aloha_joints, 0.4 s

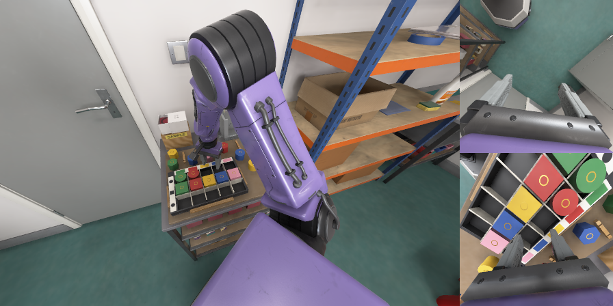R joints 149 -4 -19 116 33 -43 49, 440 -344 856, 1 0 -100, 94 35 1, 56. L joints 165 -14 -38 98 49 -94 -12, 429 402 1100, 0 0 -100, 0 100 0, 94. Torso joints 663. Base. Head -50 47. Camera 101 -62 1379, 44 -53 -73, -77 -64 0
[2.877, -0.238, -0.668, 1.717, 0.847, -1.638, -0.208, 1.00, 2.608, -0.073, -0.327, 2.032, 0.578, -0.752, 0.850, 0.59, 0.663, 0.000, 0.000, 0.000, -0.881, 0.812]

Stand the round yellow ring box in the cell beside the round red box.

[2.877, -0.239, -0.668, 1.718, 0.847, -1.637, -0.208, 1.00, 2.695, 0.103, -0.566, 2.136, 0.455, -0.683, 0.602, 0.59, 0.663, 0.000, 0.000, 0.000, -0.881, 0.812]
